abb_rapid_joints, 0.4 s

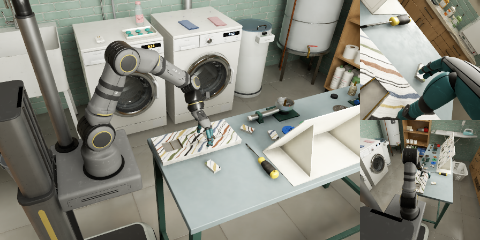R joints -13 21 1 110 -43 63 122, 454 -16 65, -1 -1 -100, 11 -99 1, 75, tips 12 -5 104, 18 84 106, 3 83 105. Torso joints 538. Base. Camera 58 -805 823, 28 74 -61, 94 -35 -1
MoveAbsJ [-12.7,21.2,0.7,109.8,-42.7,63.1,121.7], vmax, fine, tool0;
g_MoveTo 75.4;
Set_thumb [12.4,-4.7,104.4];
Set_index [18.1,83.8,105.8];
Set_middle [3.0,83.0,105.3];
Set_torso [538.2];
Set_base [0.0,0.0,0.0];

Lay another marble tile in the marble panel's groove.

MoveAbsJ [-4.1,14.9,-4.8,118.9,-49.6,47.9,109.7], vmax, fine, tool0;
g_MoveTo 74.9;
Set_thumb [12.5,-4.6,104.4];
Set_index [18.1,83.7,105.8];
Set_middle [3.1,83.2,105.3];
